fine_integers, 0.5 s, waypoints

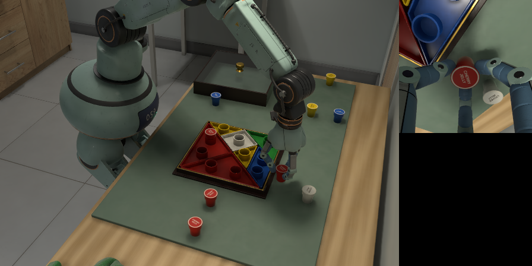R 549 -220 74, 0 0 -100, 100 10 0, 28, tips 0 -23 146, 19 11 146, -19 11 146. Base. Camera 675 -1141 857, -29 75 -59, 93 37 0
54890,-21961,7350,21108,23264,18,2786,0,-2274,14624,1872,1094,14644,-1856,1058,14608,0,0,0

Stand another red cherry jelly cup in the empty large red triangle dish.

43280,-22815,9376,20997,23335,-37,1295,0,-1770,14430,1026,596,14314,-1065,645,14311,-71,-29,3
